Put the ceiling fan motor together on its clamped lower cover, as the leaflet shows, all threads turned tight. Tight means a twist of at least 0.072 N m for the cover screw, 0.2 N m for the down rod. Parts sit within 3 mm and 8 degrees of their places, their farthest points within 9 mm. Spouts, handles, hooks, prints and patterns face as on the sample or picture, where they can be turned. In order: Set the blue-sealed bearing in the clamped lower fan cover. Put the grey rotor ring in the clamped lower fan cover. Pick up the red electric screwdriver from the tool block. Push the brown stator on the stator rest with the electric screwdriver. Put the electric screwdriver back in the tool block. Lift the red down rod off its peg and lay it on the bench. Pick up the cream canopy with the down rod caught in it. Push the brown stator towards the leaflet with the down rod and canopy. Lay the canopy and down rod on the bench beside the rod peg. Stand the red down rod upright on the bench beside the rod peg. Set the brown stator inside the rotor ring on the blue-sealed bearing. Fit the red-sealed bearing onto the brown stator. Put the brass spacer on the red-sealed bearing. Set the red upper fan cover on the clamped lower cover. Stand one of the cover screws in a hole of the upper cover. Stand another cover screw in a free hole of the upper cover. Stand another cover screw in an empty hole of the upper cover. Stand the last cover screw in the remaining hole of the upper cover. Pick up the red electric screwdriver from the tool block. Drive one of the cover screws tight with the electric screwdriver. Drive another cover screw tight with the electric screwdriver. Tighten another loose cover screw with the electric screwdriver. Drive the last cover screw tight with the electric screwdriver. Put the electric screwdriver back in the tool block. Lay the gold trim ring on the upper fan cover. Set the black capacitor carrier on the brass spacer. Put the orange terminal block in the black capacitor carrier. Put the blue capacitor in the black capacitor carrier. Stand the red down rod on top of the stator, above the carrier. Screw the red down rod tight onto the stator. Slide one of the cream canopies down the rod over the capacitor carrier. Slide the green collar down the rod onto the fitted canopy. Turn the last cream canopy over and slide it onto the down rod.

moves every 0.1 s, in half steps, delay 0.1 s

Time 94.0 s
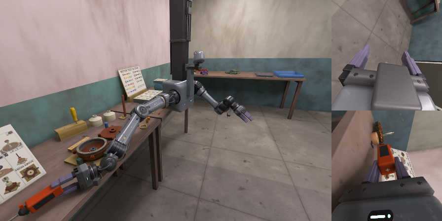C522 R384626360423501436501400497044e454595475 L661631519566555449490439421094e638647619

L534430513472478502500
L534432513472476502500
L536432513472476502500
L536432513472478504500
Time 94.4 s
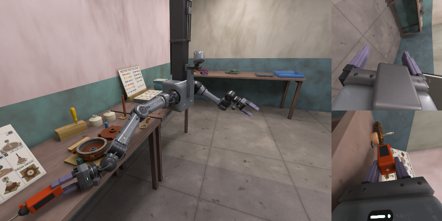C522 R384626360423501436501400497044e454595475 L669615522574545451504424436094e646635619

L535430515472478504500
L534432519472478502500
L534432524472478502500
L532434525472480502500
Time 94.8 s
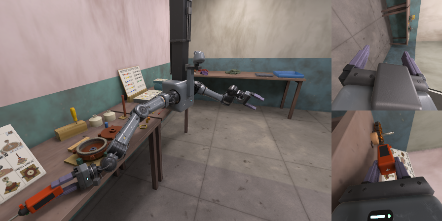C522 R384626360423501436501400497044e454595475 L677600526582536455515412455094e651624620

L529440528470484501500
L526444531468486500500
L526444536466484500500
L526444536466484500500
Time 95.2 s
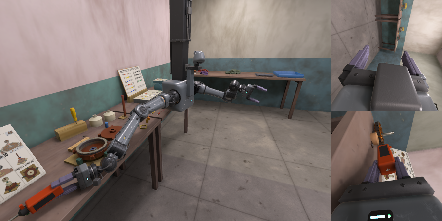C522 R384626360423501436501400497044e454595475 L683587532587527458520404480094e655615625

L528444538466486500500e515458526
L527444540468486500500
L527444540468486500500
L527446540466484500500
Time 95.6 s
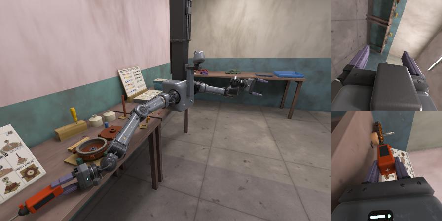C522 R384626360423501436501400497044e454595475 L689574541591517463521402507094e658607630

L525444540466484500500
L527444540468486500500
L527444542468486500500
L525444541467486498500
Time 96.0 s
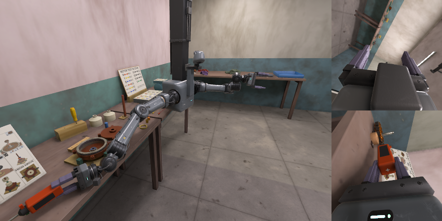C522 R384626360423501436501400497044e454595475 L695562550595509470519408533094e659598635

L527446542467484498500
L527446540468484500500
L527444542468486500500
L523448539468486500500
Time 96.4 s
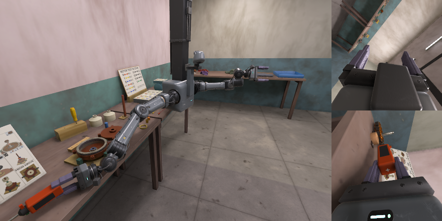C522 R384626360423501436501400497044e454595475 L701549559598502480513419557094e659590639

L514470523481492500500
hold
hold
hold
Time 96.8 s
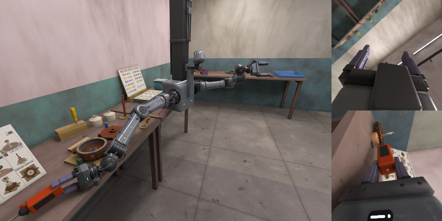C522 R384626360423501436501400497044e454595475 L704544564599500484511426567094e659587640

hold
L511476518485492500500
L522452536471486499500
L526444544466486500500
